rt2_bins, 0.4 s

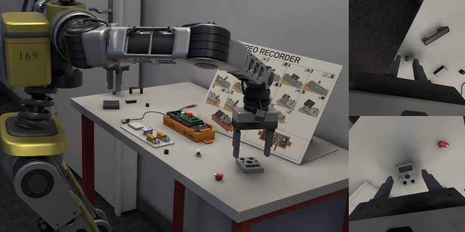R 482 -264 51, 0 0 -100, -99 13 0, 76. L 284 474 29, 0 1 -100, 49 -87 -1, 33. Base. Camera -181 -1461 615, 32 89 -33, 94 -33 4

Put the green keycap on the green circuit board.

0 128 128 128 128 128 128 79 128 127 119 128 128 128 179 128 128 128
